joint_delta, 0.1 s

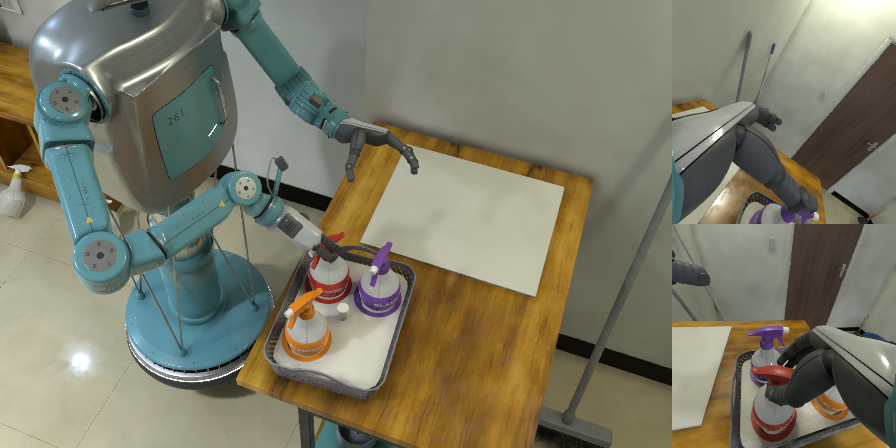R joints 68 40 -78 117 26 -69 113, 521 -73 999, 20 53 -82, 94 -35 0, 36, tips 15 21 125, 21 72 125, 4 72 125. L joints 34 13 -37 117 -16 -67 119, 577 52 1120, 69 -68 -26, -70 -71 0, 96, tips 16 18 119, 21 -112 121, 4 -112 122. Torso joints 352. Base. Camera 1012 -842 2151, -33 55 -77, 85 52 0

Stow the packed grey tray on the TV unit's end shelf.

R506503504506509495497495t500505500i500496500m500496500 L508508497504517493484500t500497502i500506503m500505503 B500500500
